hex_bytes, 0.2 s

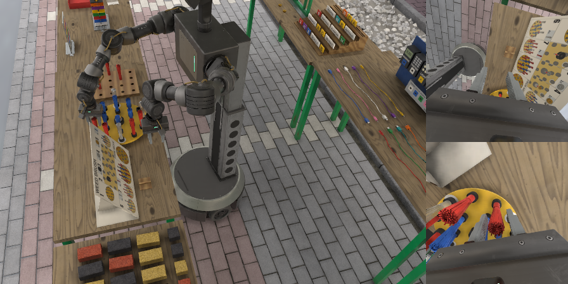R -560 1413 1335, 0 100 0, -100 0 -1, 42. L -195 1220 1063, 0 100 0, -97 0 -25, 42. Base. Camera 2343, 3 75 66, 100 -4 0

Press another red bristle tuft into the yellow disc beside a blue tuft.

8008008008008008009EE8008008008008008009E9800800800
